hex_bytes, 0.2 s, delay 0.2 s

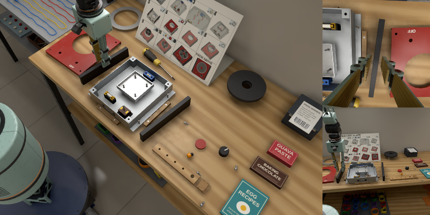R -241 878 810, 0 100 0, -67 0 74, 30. Base. Camera 947, 0 84 55, 100 0 0

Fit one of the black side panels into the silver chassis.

800800800800800800D44800800800
